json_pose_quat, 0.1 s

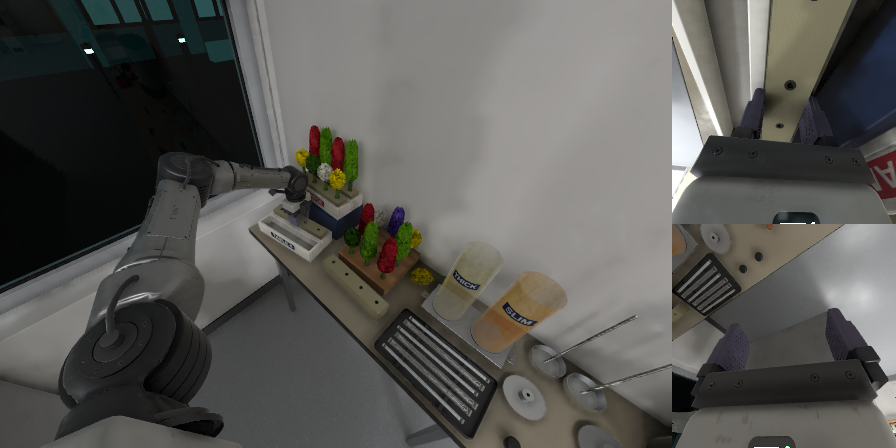R 550 -204 401, 0 0 -100, 0 -100 0, 94. L 339 732 69, 0 0 -100, 87 49 0, 43. Base. Head 66 45. Camera 193 74 698, 29 64 -71, 91 -41 0
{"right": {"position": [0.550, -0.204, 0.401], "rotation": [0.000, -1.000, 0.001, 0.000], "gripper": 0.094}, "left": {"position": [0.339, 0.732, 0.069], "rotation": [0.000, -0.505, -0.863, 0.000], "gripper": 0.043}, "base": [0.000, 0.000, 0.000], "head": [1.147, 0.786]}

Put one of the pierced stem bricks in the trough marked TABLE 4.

{"left": {"position": [0.339, 0.731, 0.068], "rotation": [0.001, -0.506, -0.863, 0.000], "gripper": 0.058}}
